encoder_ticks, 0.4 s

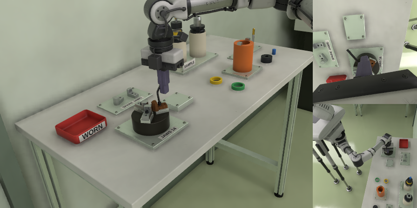R joints 33 102 -88 109 -78 88 140, 680 175 100, 0 0 -100, -90 -43 0, 0. Torso joints 595. Base. Camera -34 590 503, 77 -42 -48, -51 -86 -8
2427,3208,1042,3283,1156,3046,3640,0,595,0,0,2048

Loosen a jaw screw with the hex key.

2302,3216,1022,3211,1162,3039,3748,0,595,0,0,2048
